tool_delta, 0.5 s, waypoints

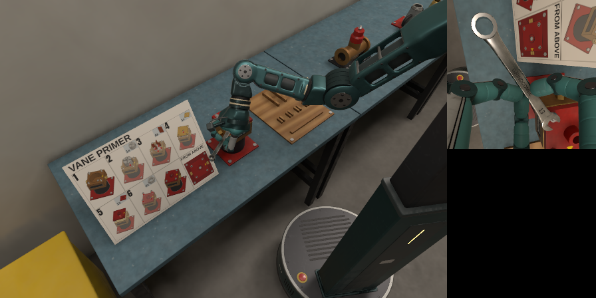R -12 770 631, -28 96 0, -10 -3 99, 7, tips 0 -8 135, 18 10 137, -7 4 136. Base. Camera 950, -2 78 62, 100 2 0

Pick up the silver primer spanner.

R495504517500500500493t500501500i494497496m504498497 B500500500
